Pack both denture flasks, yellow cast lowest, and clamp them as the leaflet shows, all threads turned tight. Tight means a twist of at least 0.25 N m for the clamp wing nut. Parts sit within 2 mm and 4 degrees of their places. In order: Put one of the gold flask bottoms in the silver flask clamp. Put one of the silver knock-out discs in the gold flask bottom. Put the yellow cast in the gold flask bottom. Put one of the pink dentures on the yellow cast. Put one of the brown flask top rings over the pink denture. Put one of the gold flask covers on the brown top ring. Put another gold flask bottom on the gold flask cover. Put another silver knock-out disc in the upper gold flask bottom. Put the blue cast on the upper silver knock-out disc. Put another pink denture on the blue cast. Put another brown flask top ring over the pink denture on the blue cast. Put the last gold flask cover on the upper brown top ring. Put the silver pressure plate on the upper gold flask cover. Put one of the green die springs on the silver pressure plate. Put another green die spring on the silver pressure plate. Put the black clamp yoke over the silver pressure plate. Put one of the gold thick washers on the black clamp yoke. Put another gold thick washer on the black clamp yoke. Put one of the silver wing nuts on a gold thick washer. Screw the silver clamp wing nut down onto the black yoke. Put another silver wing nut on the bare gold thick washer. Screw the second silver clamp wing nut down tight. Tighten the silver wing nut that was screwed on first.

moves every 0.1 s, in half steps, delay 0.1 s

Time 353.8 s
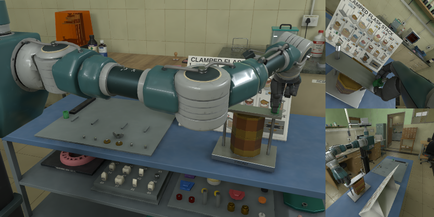C525 R583588443500600501540499592020t515529624i524564625m507564625r490543556l478542551e514548366

Rt500492500i500508500m500508500r500498504l500499503
Rr500499503
Ri500506500m500506500r500498507l501498506
Rr500500504l500499503
Rr500500504
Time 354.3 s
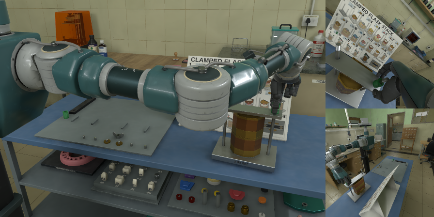C525 R583588443500600501540499592036t515521624i524572625m507572625r490542560l478541554e514548366

Rr500500502l500500502
Rr500500502
Rr500500502
R498490499r500500502l501500502
R498476499r500499501
R496462500r500499501
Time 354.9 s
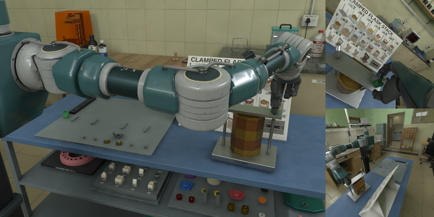C525 R583588443500600501540499592038t515521624i524573625m507573625r490541565l478540558e514548366

R496454500l500499501
R496460500498500499500
R497478501
hold
R498498499
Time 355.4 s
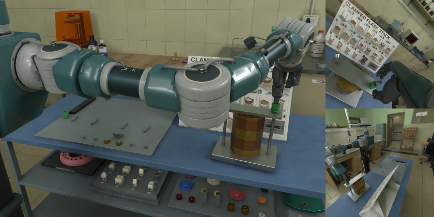C525 R583579443500600500540500592038t515521624i524573625m507573625r490540566l478539560e515547367

hold
R496492498t500501500m500499500
R493466501t500501500
R486438507t501500500
R456432519t500499500e503502508
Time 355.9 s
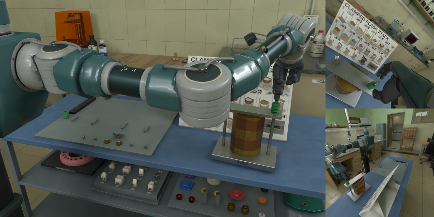C525 R583575443500600500540500592037t515521624i524573625m507573625r490540566l478539560e515547368

R421448531e495508491
R396472542e491510482
R388490545
R387498548
R387500546
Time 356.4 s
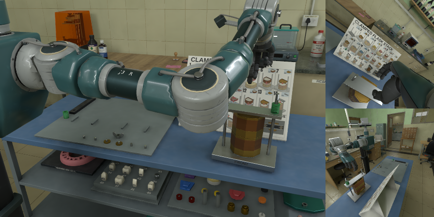C525 R562566452501600500540500592038t515520624i524573625m507573625r490540566l478539560e514548365

R387498548
R387500546
R387502548e507500514
R388506549e511500519
R388512549e513498528
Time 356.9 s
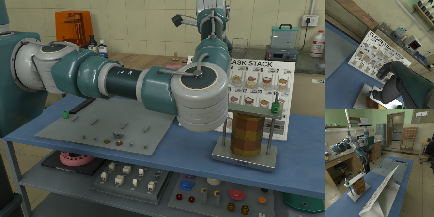C525 R534567464501600500540500592038t515520624i524573625m507573625r490540566l478539560e514547365

R390522545
R390528545
R393536544
R393538544
R393538544500500500500
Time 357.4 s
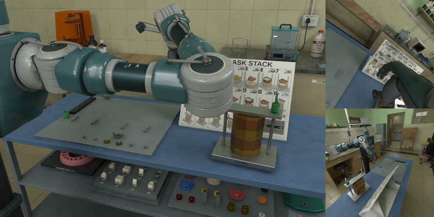C525 R507574476500600500540500592038t515520624i524573625m507573625r490540566l478539560e518545375

R392538546
R392538546
R393538544
R393538544e508492619
R391538544e498490630
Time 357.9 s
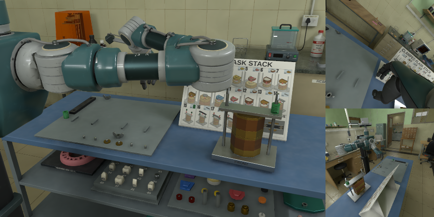C525 R481584488500600500540500592038t515520624i524573625m507572625r490540566l478539560e524542398

R391536544e486492637
R391536544501500498500
R393538544
R393538544
R393538544
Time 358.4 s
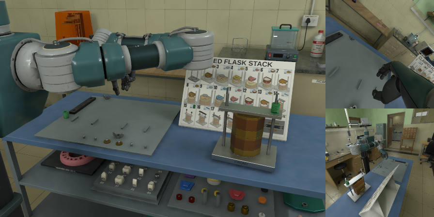C525 R455593499500600500540500592038t515520624i524573625m507573625r490540566l478539560e519542434

R392538542e428522619
R392538542e422522609
R392538542e415524599
R391538544e409528590
R394540543e405532579
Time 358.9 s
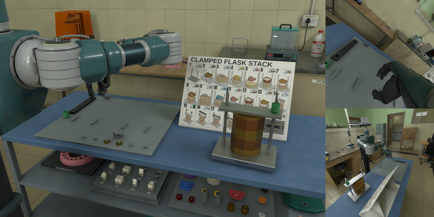C525 R428603511500600499540500592038t515520624i524573625m507572625r490540566l478539560e500547465

R393536544e406528568
R394538543e401528559
R394536543e398524551
R394538543
R399538541
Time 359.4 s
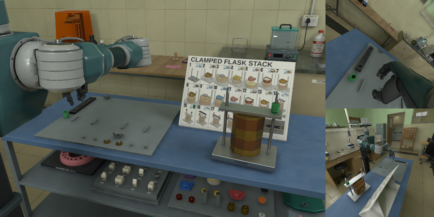C525 R402613522500600499540501592038t515520624i524573625m507572625r490540566l478539560e475554482

R421542531
R449544520504498502500
R477530507
hold
R501500498
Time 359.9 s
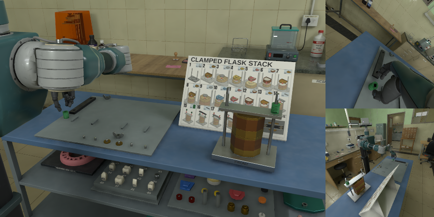C525 R387622528500600500539500592038t515520624i524573625m507572625r490540566l478539560e458561487

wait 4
R499500497
hold
hold
R502516496499502502500
R502532496e499512497
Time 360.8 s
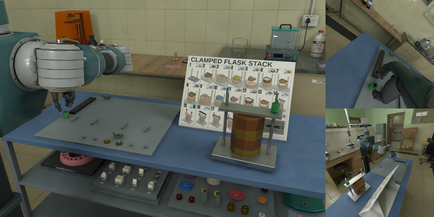C525 R388622528500600500539500592038t515520624i524573625m507572625r490540566l478539560e458562487

R499542497
R498538499
R499524497
R499508497
hold
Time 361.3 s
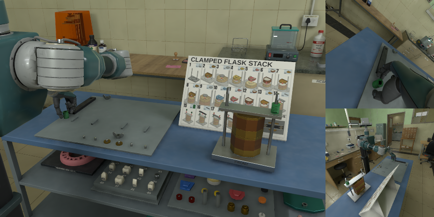C525 R388630528499600500540501592038t515520624i524573625m507572625r490540566l478539560e458565486

hold
R498500499t500505500i500496500m500495500
hold
Ri500496500m500495500
Rt500504500i500496500m500495500
Rt500504500i500496500m500495500
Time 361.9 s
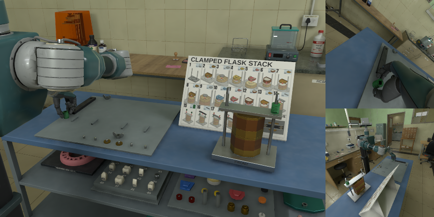C525 R388630528499600500540501592028t515525624i524569625m507567625r490540566l478539560e458566486

Rt500504500i500496500m500495500
Rt500504500i500496500m500495500
Rt500504500i500496500m500495500
Rt500499500i500496500m500499500
Ri500496500
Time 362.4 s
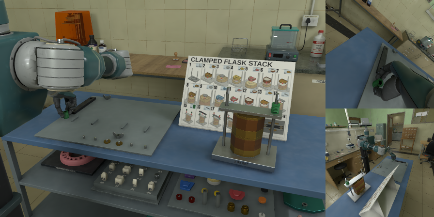C525 R388630528499600500540501592019t515528625i524563625m507562626r490540566l478539560e458566486

Ri500496500
Rt500502499i500499500m500498499
Rt500508498i499499499m499496498r500500499l500500499
Rt501514497i499497499m499494498r500500497l501500497
Rt501514497i499495499m499494498
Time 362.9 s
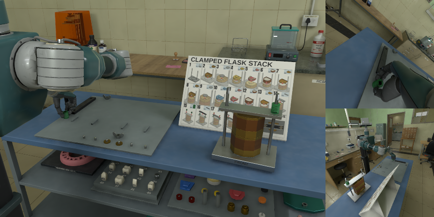C525 R388630528499600500540501592018t515528624i524561625m506561625r490540566l478539559e458566486

Rt501510498i499495499r500500497l501501497
Rr500500497l501501497
Rt500509498i499495498
Rr500500497l500500498
Rr500500497l500500498
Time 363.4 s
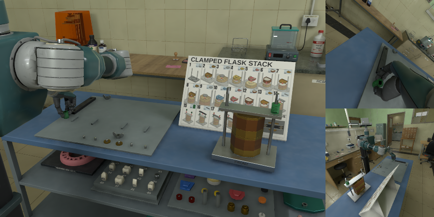C525 R388630528499600500540501592016t515529624i523561625m506560625r490540561l479540555e458566486

hold
Rr500501497l500501498
hold
hold
R499474497
R501448498r499501499l500501499
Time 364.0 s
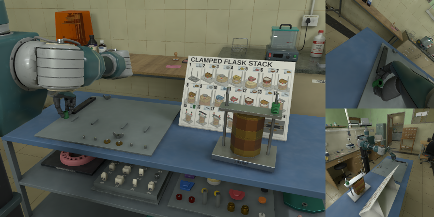C525 R388630528499600500540501592017t515529624i523561625m506560625r490541557l479541552e458566486

R510420494501500498500e517454506
R526410488e532448502
R556420475e562454490
R584444462498500499500t500511497i499495498r500501499e587468475
R603458456t500513496i499494498m500494497e602472462
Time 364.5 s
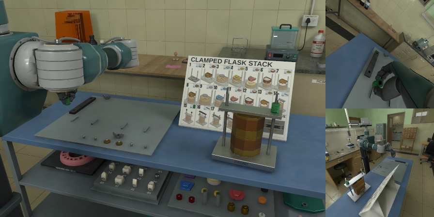C525 R395612525499600500540500592017t515529624i523561625m506560625r490542556l478542551e464556486

R604460454t500514496e604470454
R601462455r500501500
R601464455i499493498
R601462455
R601462455e595470416
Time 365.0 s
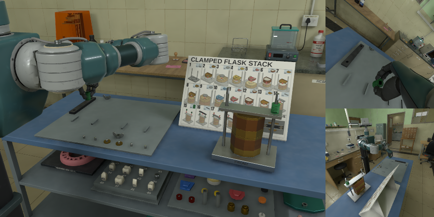C525 R422602513499600500540500592016t515530624i524561625m506560625r490543556l478542551e490549474

R600462457
R600462457
R601462455t500509498i499495499m500495499
R601462455e571478374
R599462454m500495498e561480367
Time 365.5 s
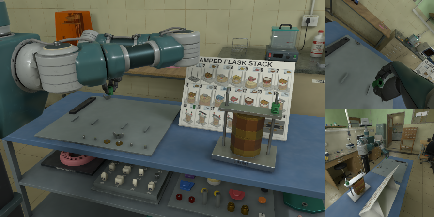C525 R448593502500600500540500592016t515529624i524561625m506561626r490543556l478542551e512544449

R598462456e551486360
R599462454
R601462455
R600460457t500512497i499495498
R600462457497500501500t500511497
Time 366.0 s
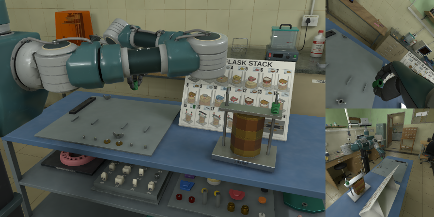C525 R473584491500600500540500592016t515529624i523560625m506560625r490543556l478542551e524541415

R601462455t500512497m500495498
R601462455t501513496i499494498m500494497
R599462454t501514496
R598462456
R598460456
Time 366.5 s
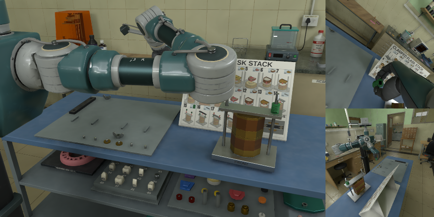C525 R499574480500600499540501592016t514530624i523561625m506560625r490543556l478542551e521543385

R601462455e475514435
R601464455e477516445
R601468455e480516457
R601474455500500500500e485510466
R602482453e486508469
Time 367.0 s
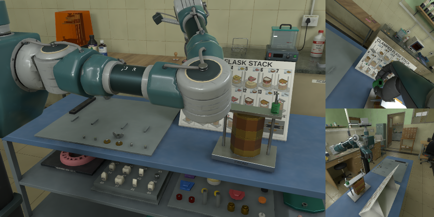C525 R525566469500600500540500592016t514530624i523561625m506561625r490543556l478542551e516546370

R605492452e488512479
R599500454e491510482
R574520466501500498500
R541534479
R515528492503500499500
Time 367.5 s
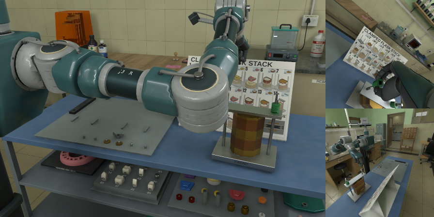C525 R549567458500600500540500592016t514530624i523561625m506561625r490543556l478542551e514548365

R501510498t501509498i499495499m500495499
hold
Ri499495498
Rm500495498
hold
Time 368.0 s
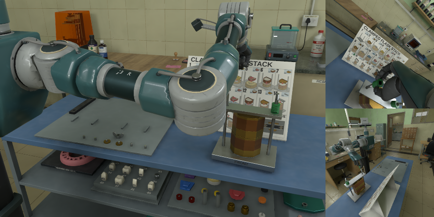C525 R550569458500600501540499592017t515529624i523561625m506560626r490543556l478542551e513548363

hold
R496498500
hold
hold
R497498501
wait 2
R496506500
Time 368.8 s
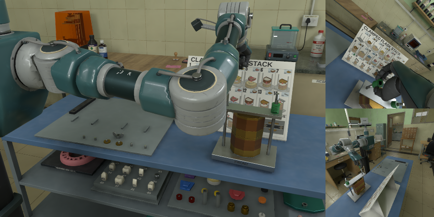C525 R550569458500600501540499592017t515529624i523561625m507560626r490543556l478542551e513548363

R496514500499500497500
R496518500
R497514501
R498508499
hold
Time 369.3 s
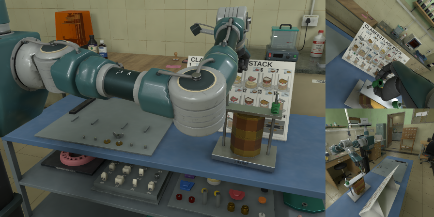C525 R549573458501600500540499592017t515529624i523561625m506560626r490543556l478542551e512548363

hold
hold
R496508500
R496518500
R496526498
R498524499
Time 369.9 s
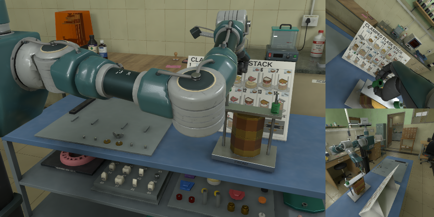C525 R549575458501600501540499592017t515529624i523561625m506560626r490543556l478542551e512548362

R498516499
hold
hold
hold
R496514500
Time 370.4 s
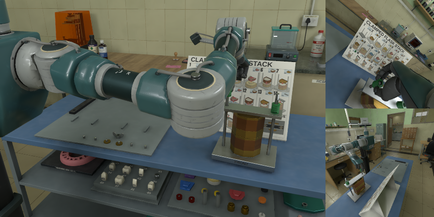C525 R550579458501600500540499592017t515529624i523561625m507560626r490543556l478542551e511548361

R496532498
R496540498
R498534499
R497524501
R498516499
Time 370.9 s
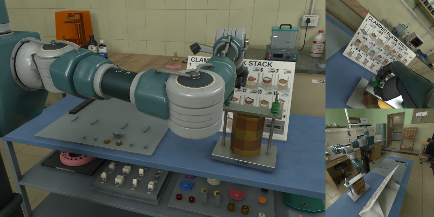C525 R549586458501600500540499592017t515529624i523561625m506560626r490543556l478542551e511548360

hold
hold
hold
Rt501505499i500498500m500497499
Rt500501500i500500501m500499500
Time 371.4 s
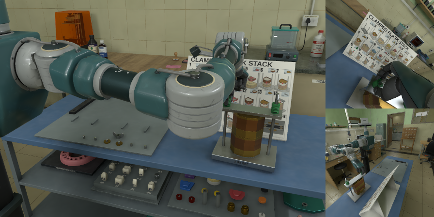C525 R550588458501600501540499592017t515529624i523561625m506560626r490543556l478542551e510548360

Rt500499500i500501500m500501500
Rt500498500i500502500m500502500
Rt500498500i500502499m500503500
Rt500497500i500503500m500503500
R496500500t500493500i500509500m500510500r500498503l500499503
Ri500509500m500510499r500497504
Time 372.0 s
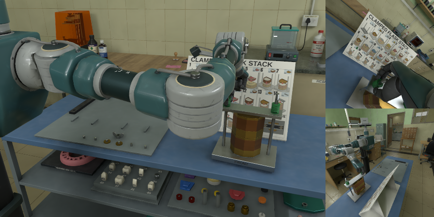C525 R550588458501600501540499592023t515526625i524563625m507563626r490543556l478542551e510548360

Rt500496500r500498507l501498506
Ri500503500
Rr500499503l500500503
Ri500501500r500500502l500500502
Rr500500502l500500502
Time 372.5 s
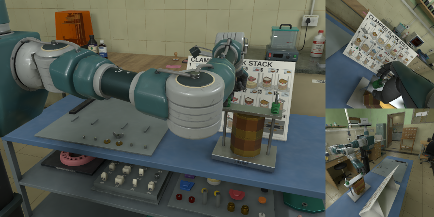C525 R549588458501600501540499592038t515520625i524573625m507573625r490540563l478540557e510548360

Rr500500502
R498490499r500500502
R498478499
R497462501
R497454501499500502500e507504512
R497458501
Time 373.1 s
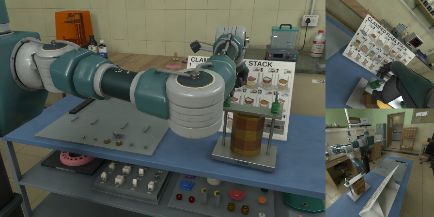C525 R550583458501600501540499592038t515520625i524573625m507573625r490540566l478539559e511548360

hold
R496494498
hold
hold
R495466502t500498499i500503500m500502500
R488438507498498499500
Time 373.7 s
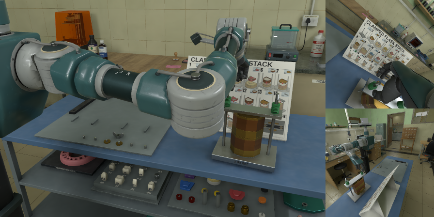C525 R549579458500600500540500592038t515520625i524573625m507573625r490540566l478539559e511548361

R461430526500488500500t500498500
R430450544500478500500
R410474559500472500500
R401494564500470500500
R400512566499468502500
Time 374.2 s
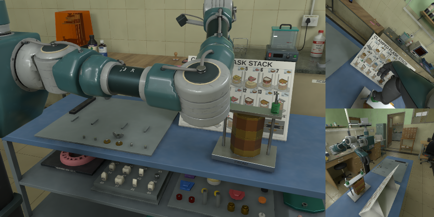C525 R536567468500600500526500597043t514518625i524576625m507575625r490540566l478539559e515546368

R401520564500470500500
R402528562500470500500
R402532562500470500500
R403536560499470502500
R405538561502470501500
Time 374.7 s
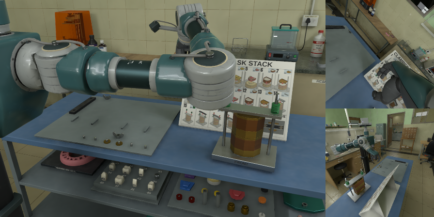C525 R512573484501600499499501600043t514518625i524576625m507575625r490540566l478539559e520544380

R405538561502470501500
R405536561502470501500
R403536560500472500500
R403536560500472500500
R403536560500470500500
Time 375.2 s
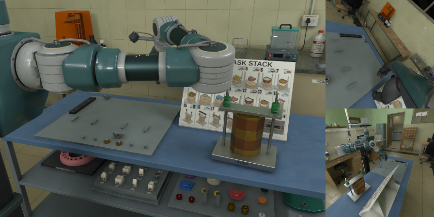C525 R489583500500600499474501597043t514518625i524576625m507575625r490540566l478539559e524543399

R405536561502470501500
R405538561502470501500
R405536561502472501500
R403536560502472501500
R404536559503470499500e470478601
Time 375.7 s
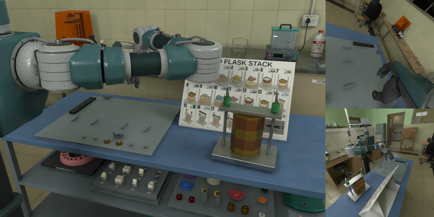C525 R465592516500600499450501587043t514518625i524576625m507575625r490540566l478539559e522547424

R404536559501470498500e464474600
R405532561501470498500e456490599
R404538558500470500500
R405536561502472501500
R406536559502472501500
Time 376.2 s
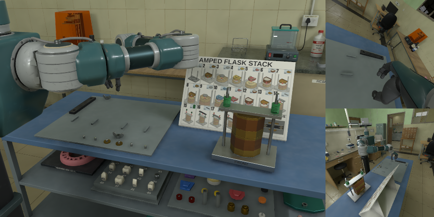C525 R442602531501600499429501571043t514518625i524576625m507575625r490540566l478539559e512546450

R404536558502470501500
R404536559502470501500e417532582
R403536560502472501500e411530575
R405536561502472501500e399534574
R406536559502470501500e392538564
